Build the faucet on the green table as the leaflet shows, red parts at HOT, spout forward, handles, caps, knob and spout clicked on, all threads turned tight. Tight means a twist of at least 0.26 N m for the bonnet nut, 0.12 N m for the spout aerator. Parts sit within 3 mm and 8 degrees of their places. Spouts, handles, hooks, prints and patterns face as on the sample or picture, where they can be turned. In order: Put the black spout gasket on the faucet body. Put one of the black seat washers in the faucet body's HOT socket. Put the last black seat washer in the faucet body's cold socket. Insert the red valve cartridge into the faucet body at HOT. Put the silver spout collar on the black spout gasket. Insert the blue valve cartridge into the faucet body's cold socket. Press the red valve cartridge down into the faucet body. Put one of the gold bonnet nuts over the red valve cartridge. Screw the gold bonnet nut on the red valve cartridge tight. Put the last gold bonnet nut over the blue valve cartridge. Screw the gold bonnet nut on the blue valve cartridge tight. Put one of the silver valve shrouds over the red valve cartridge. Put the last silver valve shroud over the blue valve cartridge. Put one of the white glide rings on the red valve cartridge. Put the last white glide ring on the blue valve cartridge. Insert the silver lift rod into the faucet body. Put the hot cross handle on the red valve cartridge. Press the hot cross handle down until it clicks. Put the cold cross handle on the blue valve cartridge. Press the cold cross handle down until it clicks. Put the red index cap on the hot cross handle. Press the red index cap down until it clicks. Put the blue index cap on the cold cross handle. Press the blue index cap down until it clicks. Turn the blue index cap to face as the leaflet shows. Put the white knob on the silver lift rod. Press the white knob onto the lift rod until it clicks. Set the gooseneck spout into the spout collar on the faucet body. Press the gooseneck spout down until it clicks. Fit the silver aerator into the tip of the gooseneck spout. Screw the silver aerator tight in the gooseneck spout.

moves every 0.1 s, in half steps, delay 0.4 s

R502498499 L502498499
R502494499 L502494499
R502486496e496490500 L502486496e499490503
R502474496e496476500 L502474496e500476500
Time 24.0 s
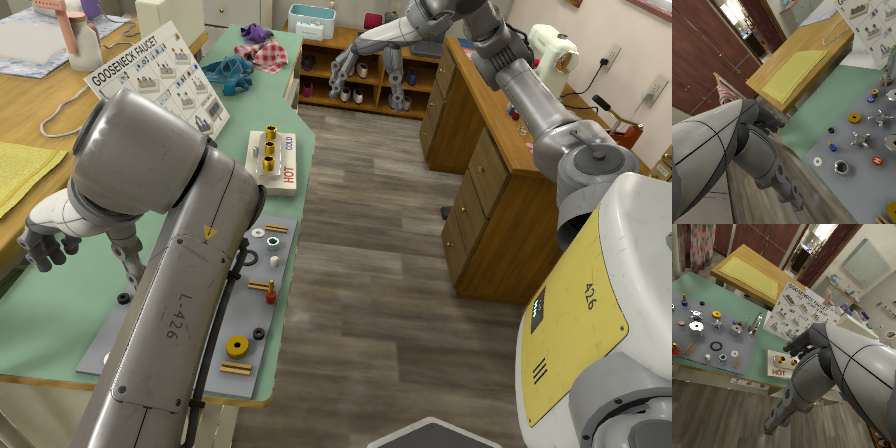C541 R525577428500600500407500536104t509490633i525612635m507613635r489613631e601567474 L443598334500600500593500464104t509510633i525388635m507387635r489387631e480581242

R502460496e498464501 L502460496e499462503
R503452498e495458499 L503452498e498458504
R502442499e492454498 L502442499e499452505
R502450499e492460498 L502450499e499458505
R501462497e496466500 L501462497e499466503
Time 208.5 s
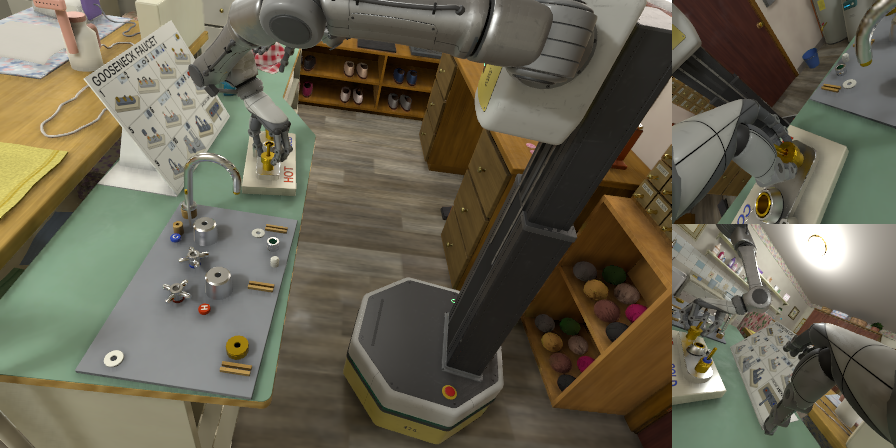C541 R469612555459579454448438441104t509490633i525612635m506613635r489613631e580556609 L476640469501600500412501548030t515473634i525428635m507428635r489454561e492542426

L503500498500452500500t500500499i500499500m500499500
L502498496500412500500t500503500i500497500m500497500
L501498495500394500500
L503498494503390501500t500502500
L502498496503390501500t500501500i500498500m500498500r500502504
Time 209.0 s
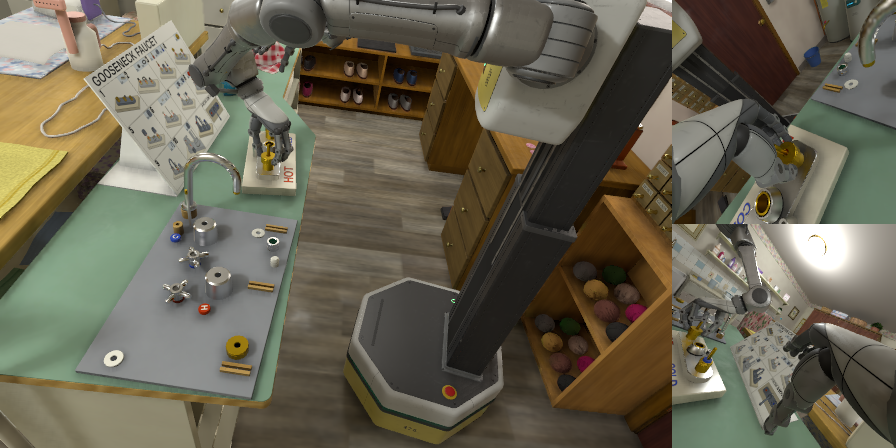C541 R469612555459579454448438441104t509490633i525612635m506613635r489613631e580556609 L477640470500600500409500541033t514476634i525426636m507426635r489454561e492542423

L502496496502390499500t500499500m500498500r500503507
L502496499502388499500r500502507
L502498499503388501500r500501506
L502496499503390501500
L502496496503392501500r500500502
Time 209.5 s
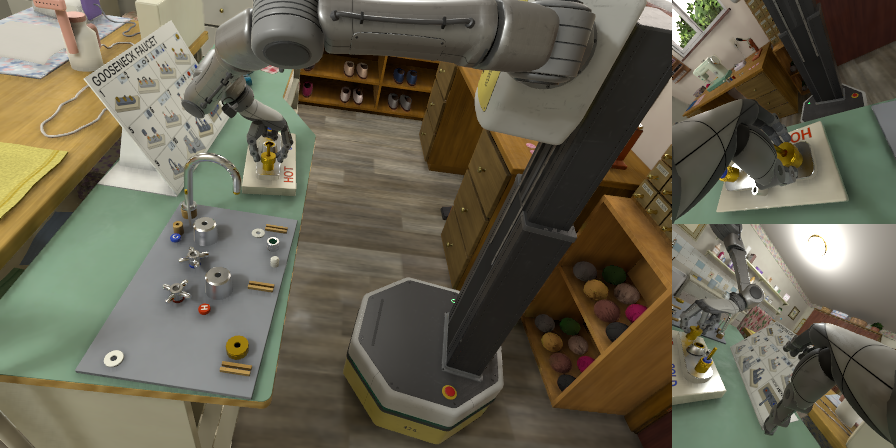C541 R469612555459579454448438441104t509490633i525612635m506613635r489613631e580556609 L477640469500600499410499456039t514478634i525423636m507423635r489454562e491542402

L502496499503394501500r500500501
L503498501501398502500
L503496501501402502500
L502496499501402502500e493478539
L501498497499402503500e492522523
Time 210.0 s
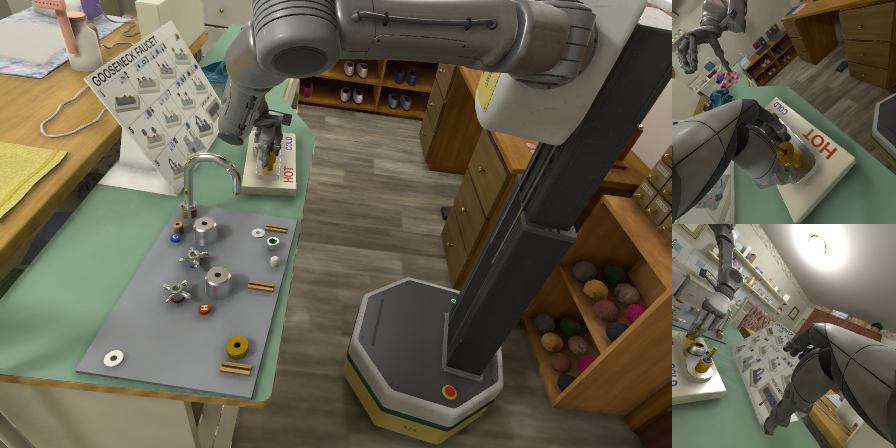C541 R469612555459579454448438441104t509490633i525612635m506613635r489613631e580556609 L477640469501600499491499400039t514477634i525422636m507421635r489457570e495536382

L503500494497402502500e492554514
L503500494497400502500
L504500495498398501500e486534568
L503500498498396501500
L503498501497392502500e488530588
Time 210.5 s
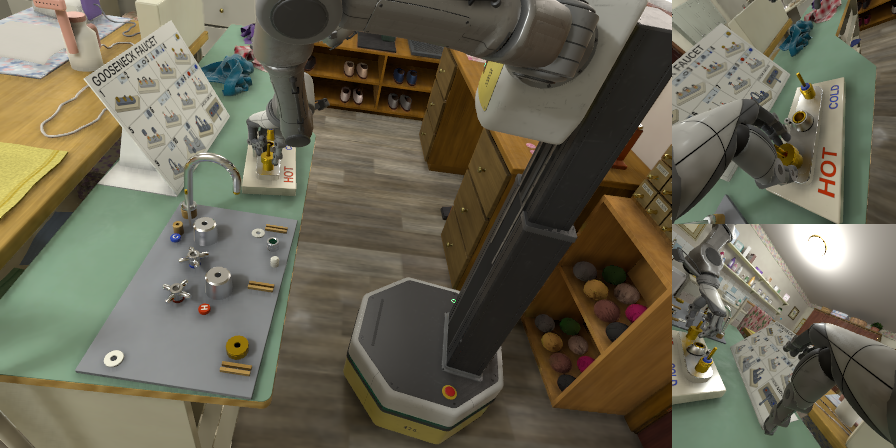C541 R469612555459579454448438441104t509490633i525612635m506613635r489613631e580556609 L476639470501600501574500433040t514477634i525422636m507421635r489457571e494529387

L503498501497390502500e494530589
L503498498497398502500
L505498497496436500500
hold
L502498496498496501500
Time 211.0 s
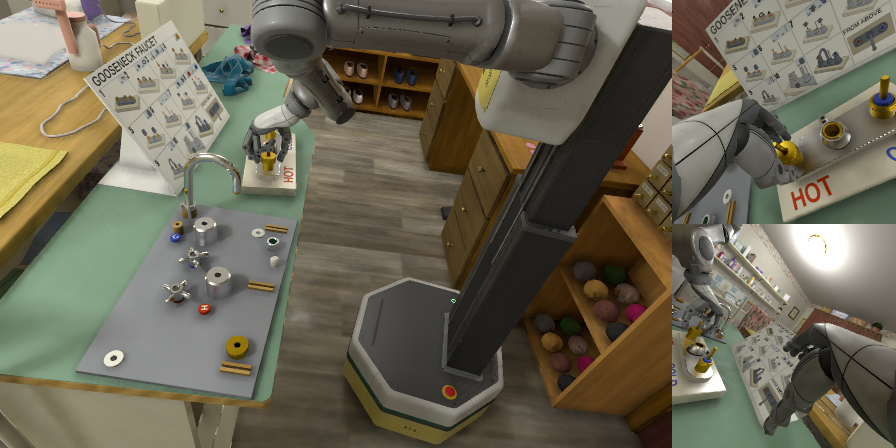C541 R469612555459579454448438441104t509490633i525612635m506613635r489613631e580556609 L476640470501600501595499533040t514477634i525422636m507421635r489457571e491540406

hold
L502498499
Lt500499500i500502500m500502500
Lt501495500i500506500m500505500
L501498497500504500500m500505500
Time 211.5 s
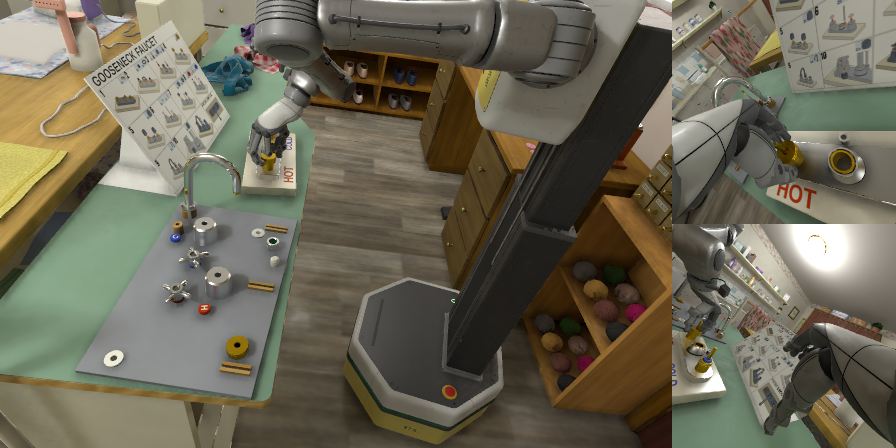C541 R469612555459579454448438441104t509490633i525612635m506613635r489613631e580556609 L477640469500600500575500566040t514477634i525422636m507421635r489457571e491543411

L502498496500510500500t501496500i500501500m500505500
L503498498502518499500t500501500i500502499m500501499
L503498498502534499500t500495499i500505499m500503499r500500499e498488489
L502498499500550500500t501490498i499508498m500505498r500500497
L502498499501568502500t501486497i499509498m500507498
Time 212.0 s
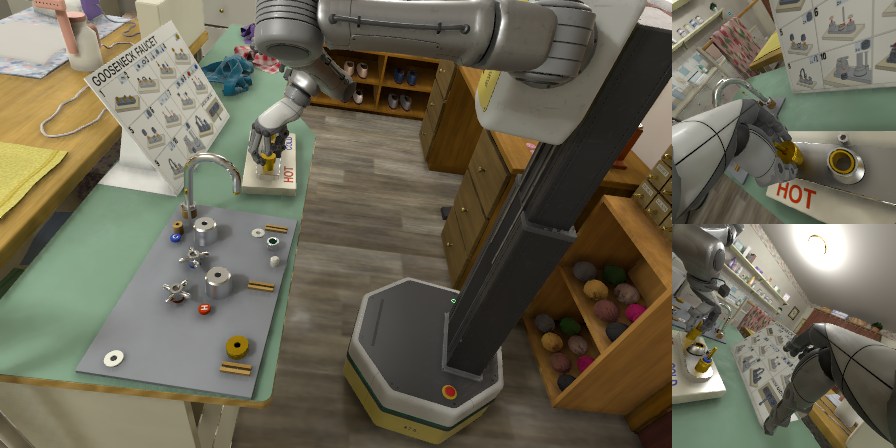C541 R469612555459579454448438441104t509490633i525612635m506613635r489613631e580556609 L476640470500600499576500565032t515474634i526425636m507425636r489457571e491543411

L502498499503580501500t501487497r500500497e504480447
L502498499502586499500t501487497i499509498m500507498r500500497
L502498499502586499500t501487497r500500497e509480435
L503498498502586499500t501487497r500500497
L504498500502584499500t501487497r500499497e512482440
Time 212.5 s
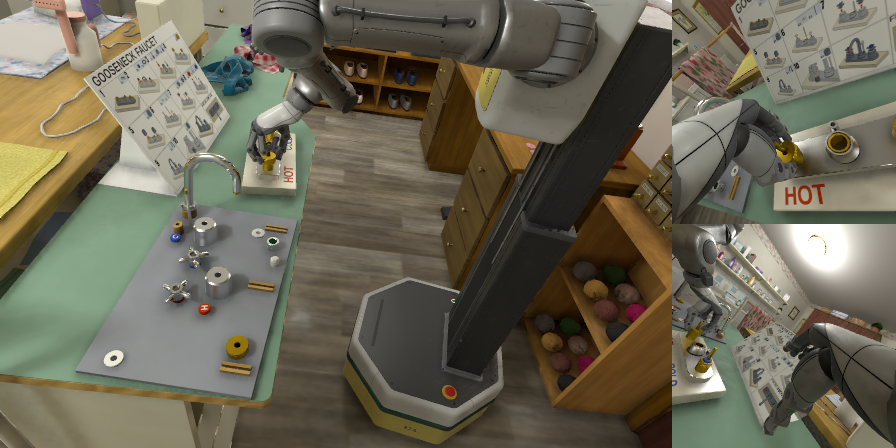C541 R469612555459579454448438441104t509490633i525612635m506613635r489613631e580556609 L476640469500600499595500532030t515472634i526426635m507426635r489457569e491540405

L504498500502582499500t501487497r500499497
L504498500502582499500t501487497e511488459
L504498500503580498500t501487497r500499498
L504498500503578498500t501487497
L504498500502578499500t501487497r500498499
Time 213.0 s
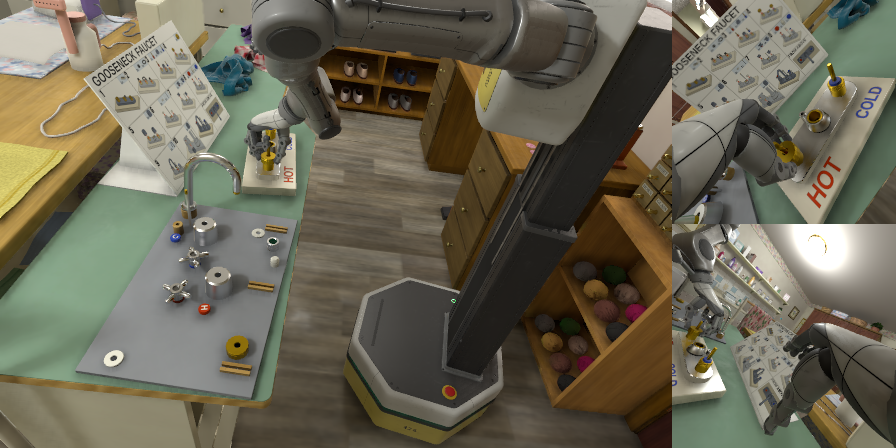C541 R469612555459579454448438441104t509490633i525612635m506613635r489613631e580556609 L476640469500600499589500454030t515472634i526426635m507427635r489456564e493534389

L504498500501580497500t501487497
L504498500501580497500t501486497
L506498499501580497500t500486497
L506498499501580497500t500486497e488522539
L506498499499584498500t500486497
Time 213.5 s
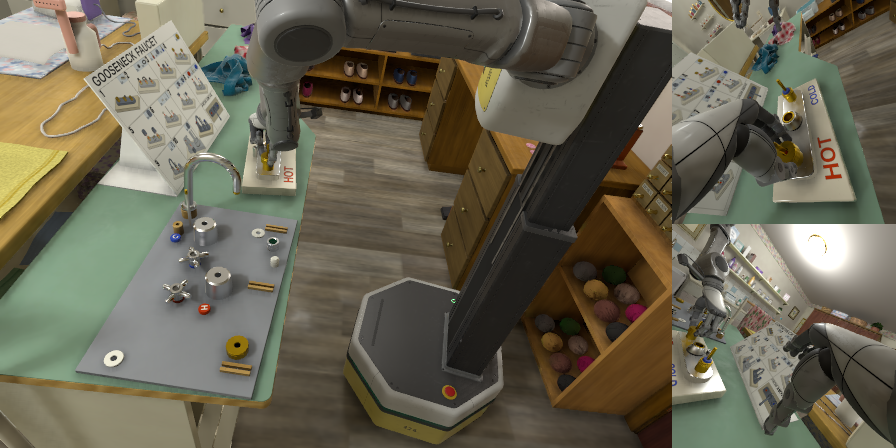C541 R469612555459579454448438441104t509490633i525612635m506613635r489613631e580556609 L476640469499600500533500406030t515473634i526427635m507427635r489454561e495532381

L506500499499592498500t501486497
L506500499499598498500t500486497
L505498497499602498500t500486497
L505498497499604498500t500486496i499507498
Re491502496 L505500497497608499500t500486496e499536602
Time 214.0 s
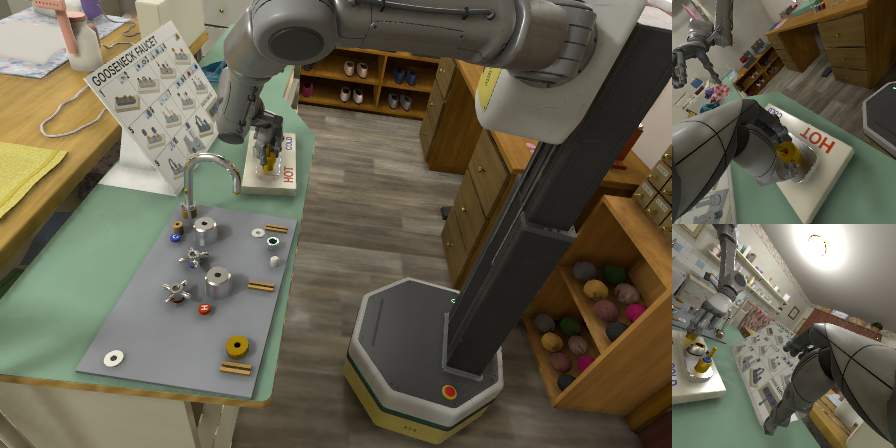C541 R469612555459579454448438441104t509490633i525612635m506613635r489613631e580556609 L476640469499600500458500409030t515473634i526427635m507427635r489453561e493534388

L503498498497608499500t500486497
L504498500497608499500t500486497
L504498500498600501500t500485497
L504498500498562501500t500485497i500505499
L503498498498522501500t500485496m500505498
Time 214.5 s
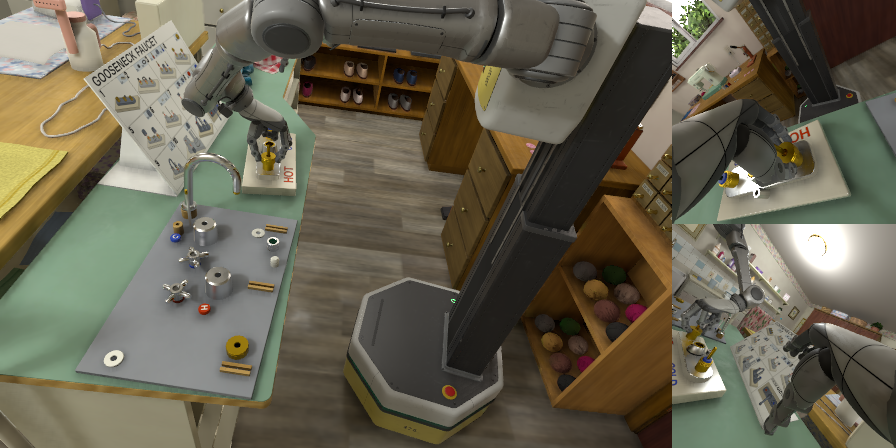C541 R469612555459579454448438441104t509490633i525612635m506613635r489613631e580556609 L476640469500600501402500482029t515473634i525428635m506428635r489453561e491541411

Lt500486496i499506499
Lt500485496
Lt500489498i499505499m500503499
Lt500496500i500502500m500501500
Lt500501500i501500500m500499500
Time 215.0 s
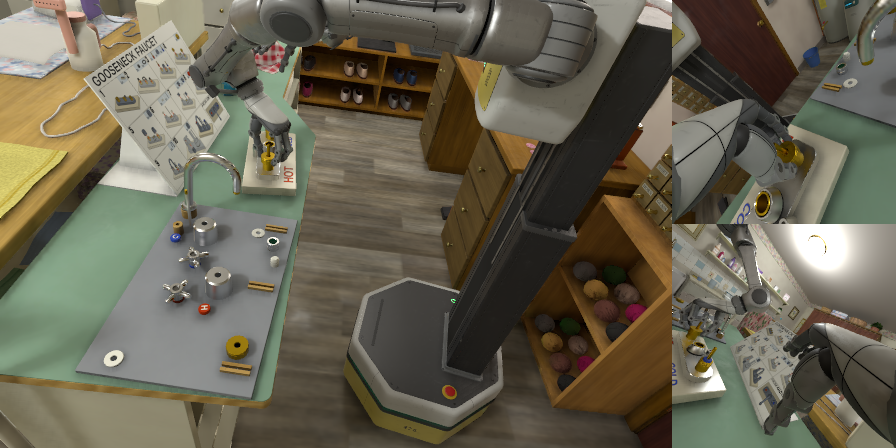C541 R469612555459579454448438441104t509490633i525612635m506613635r489613631e580556609 L476640469500600500412500548029t515473634i526428635m506428635r489453561e492541427

L503498498500498500500i500499500
L503498498500490500500i500499500m500499500
L502498496500456500500t500500499i500498500m500499500
L502498496500418500500t500502500i500497500m500497500
L502498496503402501500t500503500i500497500m500497500
L501498495503398501500
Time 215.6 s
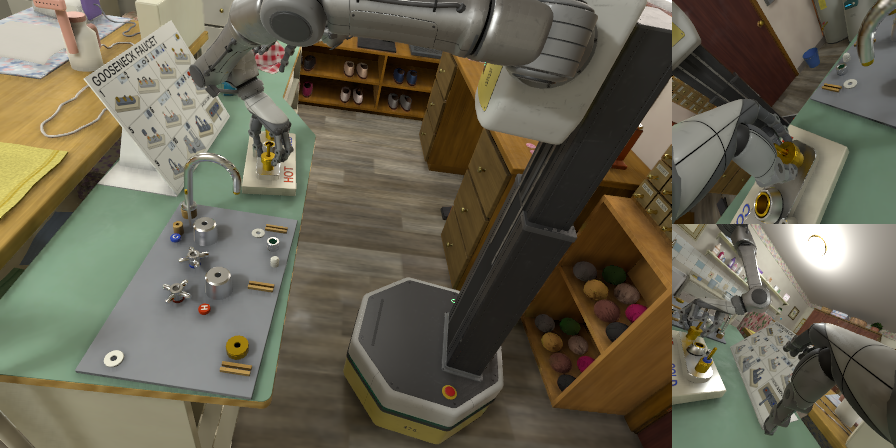C541 R469612555459579454448438441104t509490633i525612635m506613635r489613631e580556609 L477640469500600500412500547033t514476634i526427635m506427635r489453561e492541427

L502498496502396499500t500501500i500498500m500498500r500501503
L503498498502396499500t500499500m500498500r500502506
L502496499503396501500r500503507
L501496497503396501500r500501506
L501498497503396501500r500501504
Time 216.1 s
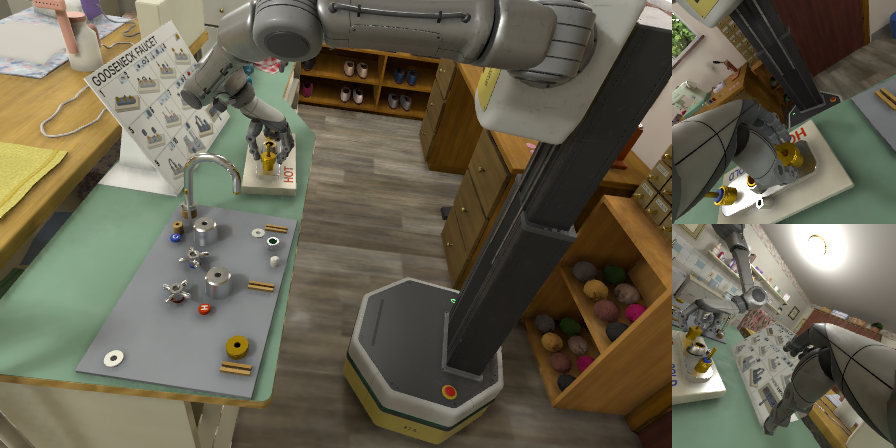C541 R469612555459579454448438441104t509490633i525612635m506613635r489613631e580556609 L477640469500600499404500471039t514479634i526423636m506424635r489454561e491542404

L502498499503398501500r500500503
L502496499501400502500
L503496501501402502500
L503496501501404502500
L503498501501412502500
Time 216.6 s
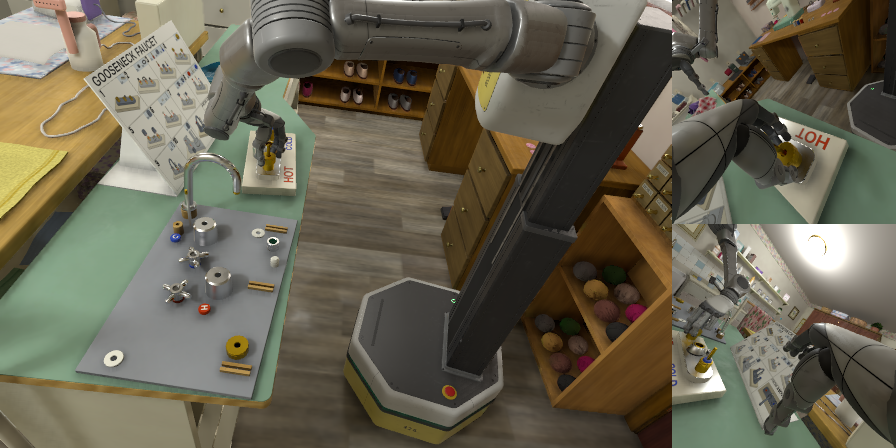C541 R469612555459579454448438441104t509490633i525612635m506613635r489613631e580556609 L477640469500600499460499408040t514478634i526422636m506422635r489456569e493538386

L501498497501444502500
L502498496
hold
hold
L499498498t500499500i500502500m501501500
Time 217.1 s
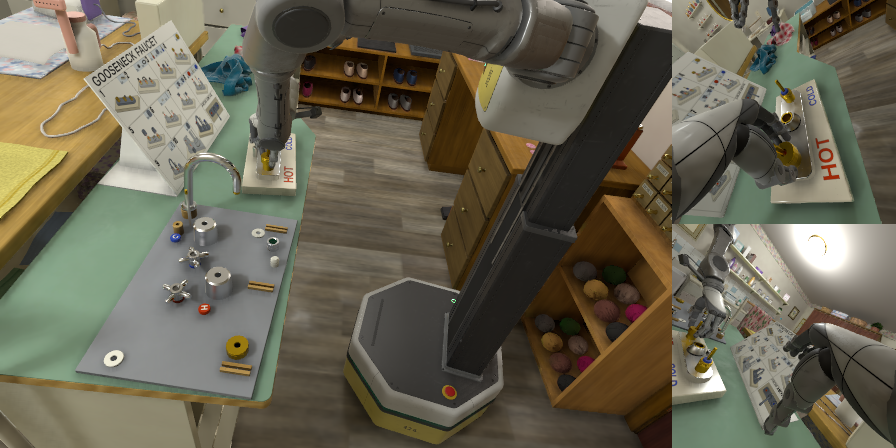C541 R469612555459579454448438441104t509490633i525612635m506613635r489613631e580556609 L477640470501600500546500411040t514478634i526422636m506422635r489456571e494528385

L497498499500504500500t501495500i500505500m501504500
L498498501500510500500i500505500m500505500
L500498500500518500500t501496500i500505500m500505500
L502498499501532502500t500501500i500505500m500505500
L501498497501546502500t500495499i499502499m500501499
